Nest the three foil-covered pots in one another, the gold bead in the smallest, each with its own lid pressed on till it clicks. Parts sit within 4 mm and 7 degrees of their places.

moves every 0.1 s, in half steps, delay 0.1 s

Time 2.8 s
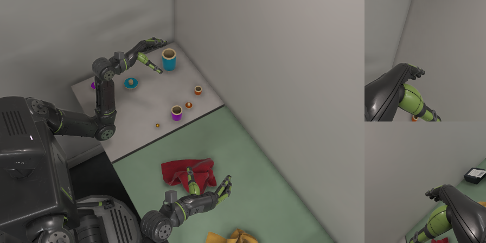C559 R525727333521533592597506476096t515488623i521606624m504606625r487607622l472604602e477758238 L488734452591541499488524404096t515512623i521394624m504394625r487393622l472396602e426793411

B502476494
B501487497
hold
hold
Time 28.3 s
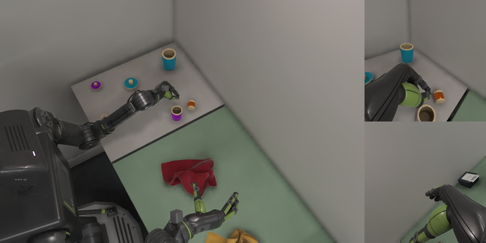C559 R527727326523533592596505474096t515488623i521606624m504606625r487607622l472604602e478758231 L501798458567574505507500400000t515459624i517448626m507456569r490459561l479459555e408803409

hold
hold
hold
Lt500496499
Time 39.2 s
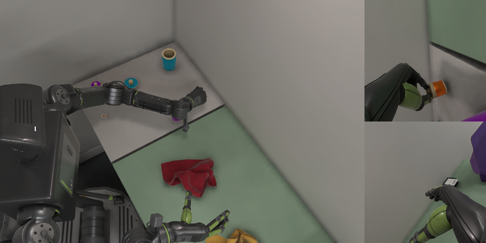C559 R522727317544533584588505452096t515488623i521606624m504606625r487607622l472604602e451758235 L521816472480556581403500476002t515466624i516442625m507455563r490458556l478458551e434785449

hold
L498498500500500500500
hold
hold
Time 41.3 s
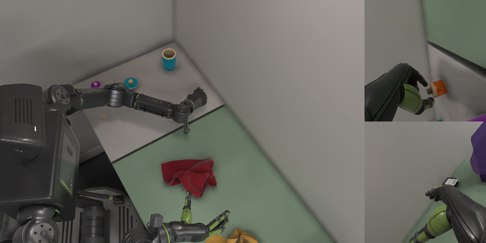C559 R522727317543533584588505452096t515488623i521606624m504606625r487607622l472604602e451758235 L521817472480554582403500476016t515475624i515431625m506457571r490460564l479461558e434785449

L498488500m500500502r500500502
L498482500m500500502r500500502
L498482500
Lm500499502
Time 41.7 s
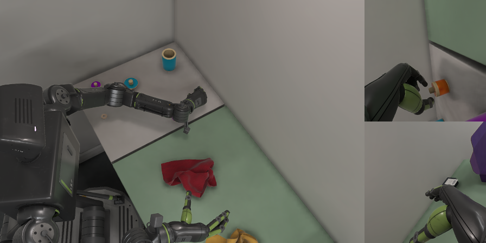C559 R522727317543533584588505452096t515488623i521606624m504606625r487607622l472604602e451758235 L521815472480554582403500476016t515475624i515431625m506457573r490460566l479461560e434785450

hold
hold
hold
hold
R498488500e502490502 L498488500e504484504
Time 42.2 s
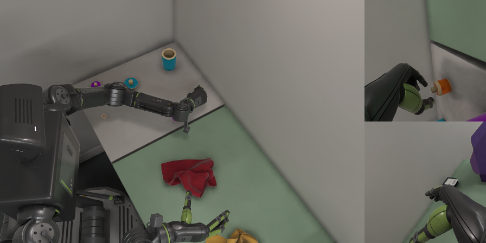C559 R522727317543533584588505452096t515488623i521606624m504606625r487607622l472604602e451758235 L521814472480554582403500476016t515475624i515431625m507456574r490460566l479461560e434785450

R498472500e502474502 L498472500e504468504
R496458500e500462500 L498458502e502460500
R496460502e500460500 L498460502e500460496
R498472502e500472500 L498472500e500470496
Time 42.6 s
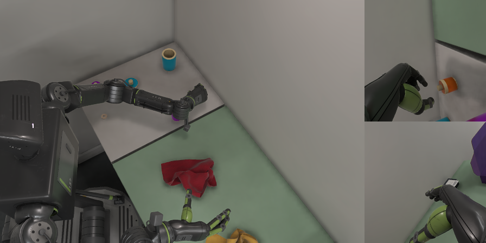C559 R521720317544533584588505452096t515488623i521606624m504606625r487607622l472604602e451751235 L521807473480554582403500476016t515475624i515431625m507456574r490460566l479461560e434777450

R498486500
hold
hold
hold
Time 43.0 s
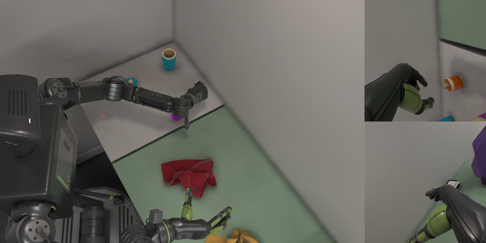C559 R522719317543533584588505452096t515488623i521606624m504606625r487607622l472604602e451749235 L521806472480554582403500476016t515475624i515431625m507456574r490460566l479461560e434775450

hold
R498498500 L490502499494496496500t500495500i500505500
L484506497487494489500
L486504499481490484500t500495500i500505500
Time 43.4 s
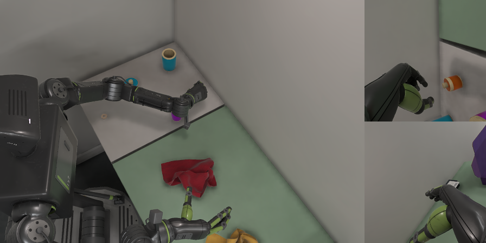C559 R522718317543533584588505452096t515488623i521606624m504606625r487607622l472604602e451749235 L520807472480559578403503474011t515471624i515435626m507456574r490460566l479461560e433776451

L490498503478488480500t500496499i500505499m500500499r500500499l500500499
L494496503474486478500t500501500i500501500m499500500r500499500l500501500
L494496503474486476500t499500500
L494496503474486476500t500500501i500499500r500500501
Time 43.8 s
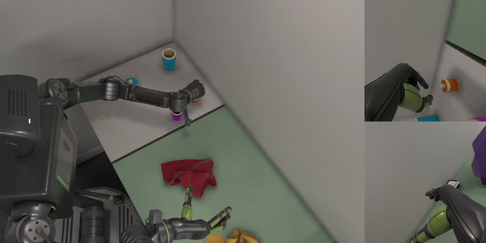C559 R522718317543533584588505452096t515488623i521606624m504606625r487607622l472604602e451749235 L518807472484575564408512463008t515470624i515437625m506456574r490459566l478461560e429778451

L494496503474486478500t500499500
L494496503476486478500
L492498503476486478500l500499500
L492498503474486478500m501500500
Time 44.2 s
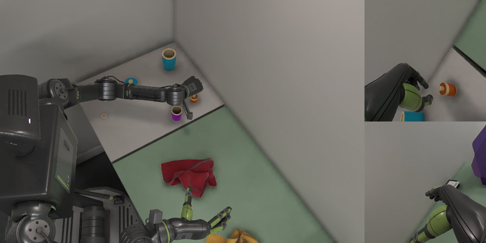C559 R522718317543533584588505452096t515488623i521606624m504606625r487607622l472604602e451749235 L518808472492588547415519451007t515469624i516438625m506456575r490460567l478461560e426779452

L492498503474486478500
L492498503474486478500
L494500503476486478500
L492500503476486478500
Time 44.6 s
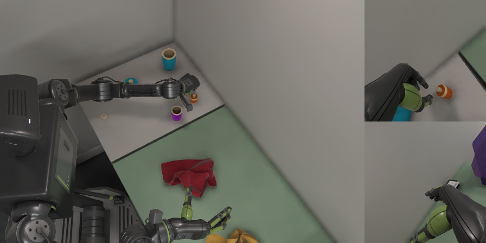C559 R522718317543533584588505452096t515488623i521606624m504606625r487607622l472604602e451749235 L517808472504596529425522438007t515469624i515437625m507456575r490460567l478461560e421782452

L492500503474486478500e478508502
L492500503474486478500
L492500505476486478500
L492500503476486476500
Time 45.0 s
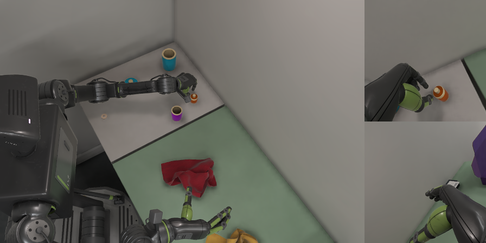C559 R522718317543533584588505452096t515488623i521606624m504606625r487607622l472604602e451749235 L516809472519598511436520426007t515469624i515437625m507456575r490460567l478461560e416784451

L490500503476486476500
L490502501474486478500
L492502501474486478500
L492502501474486478500
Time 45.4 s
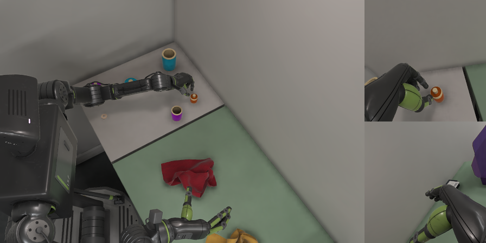C559 R522718317543533584588505452096t515488623i521606624m504606625r487607622l472604602e451749235 L515809472535593495448515416007t515469624i515437625m507456575r490460567l478461560e410788448

L492504501476486478500
L492504503476486478500
L490502501474486478500
L490502501476486478500
